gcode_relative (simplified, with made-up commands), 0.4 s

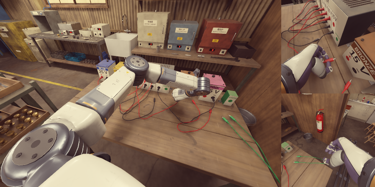R 525 -289 302, 42 28 -86, 55 -84 0, 22, tips 15 29 124, 21 65 126, 4 65 125, -12 66 122, -28 68 109. L 682 166 66, 54 -4 -84, 31 -92 24, 1, tips 17 -34 106, 18 -56 108, 6 -45 62, -10 -43 56, -22 -42 51. Base. Head 39 41. Camera 116 52 544, 59 47 -66, 62 -78 0

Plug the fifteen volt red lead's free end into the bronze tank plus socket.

T1 G91 G1 X0.0 Y0.0 Z0.0 A0.0 B0.0 C0.0 S21.4
T2 G91 G1 X18.1 Y-3.0 Z-24.5 A-1.9 B-0.5 C3.1 S0.0
T2 M100 (thumb) 0.1 -2.0 -2.5
T2 M100 (index) -0.1 1.2 -1.1
